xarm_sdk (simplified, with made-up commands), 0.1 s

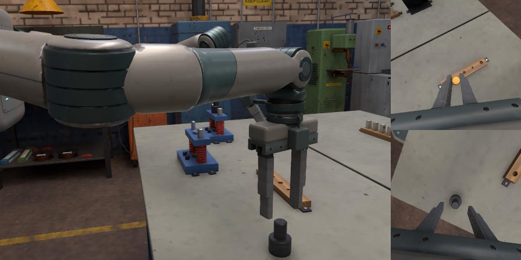R 686 -419 98, 0 0 -100, 95 32 0, 66. L 786 -89 185, 47 -20 -86, -39 -92 0, 21. Base. Camera 406 -967 398, 20 95 -24, 98 -22 -3
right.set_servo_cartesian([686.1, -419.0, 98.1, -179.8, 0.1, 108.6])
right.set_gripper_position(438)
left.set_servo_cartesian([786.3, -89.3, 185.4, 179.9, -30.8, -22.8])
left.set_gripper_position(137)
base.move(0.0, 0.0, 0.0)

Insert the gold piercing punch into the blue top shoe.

right.set_servo_cartesian([686.1, -419.1, 98.1, -179.8, 0.1, 108.6])
left.set_servo_cartesian([751.4, -34.4, 214.3, 179.6, -30.3, -19.6])
left.set_gripper_position(3)
base.move(0.0, -0.1, 0.0)
